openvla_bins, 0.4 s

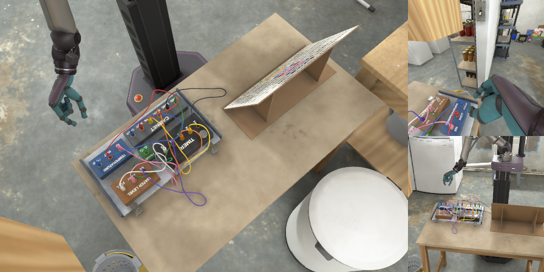R -378 -53 1079, 43 73 53, -77 60 -21, 10, tips 15 29 124, 15 65 125, 6 44 74, -10 40 66, -21 39 60. Base. Camera 1149, -5 -38 -92

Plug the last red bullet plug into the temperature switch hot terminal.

128 127 127 128 128 128 27 128 128 128 128 128 128 128 128 128 128 128 128 128 128 128 128 128 128
